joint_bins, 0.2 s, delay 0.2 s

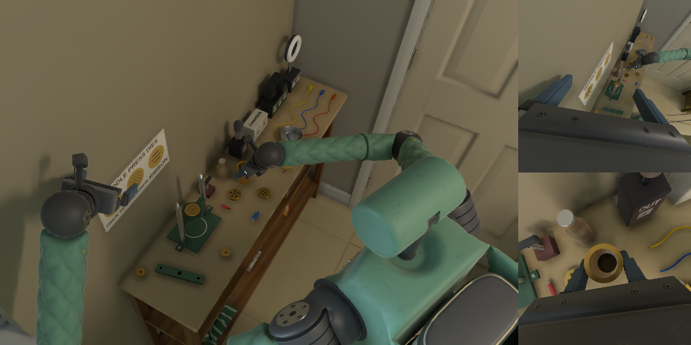R joints 48 42 -64 118 -146 81 56, 741 -119 55, 52 9 -85, 17 -98 1, 55. L joints 43 62 5 125 -81 90 -5, 602 390 561, 55 -58 -60, -78 -62 -11, 110. Torso joints 677. Camera -99 565 1467, 45 -41 -80, -64 -77 3

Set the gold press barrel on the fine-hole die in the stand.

131 121 128 137 128 139 132 104 128 128 128 128 128 128 128 255 128
